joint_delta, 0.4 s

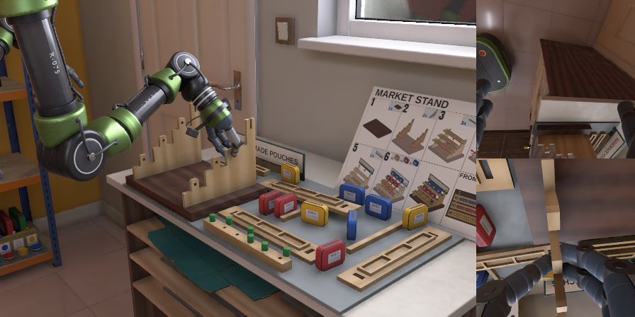R joints 6 3 111 -42 -97 -78, 540 -353 1003, 43 -9 -90, 34 94 6, 3, tips 0 -9 144, 12 10 146, -12 10 146. L joints 21 18 105 37 -85 158, 607 297 1090, 10 -28 -95, 95 -26 18, 126, tips 0 75 145, 12 -74 147, -12 -74 147. Torso joints 736. Base. Camera -546 -983 1419, 82 46 -33, 48 -88 -3

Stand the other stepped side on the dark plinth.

R500500500501498498508t500495500i500505501m500505500 L500500501500499500500
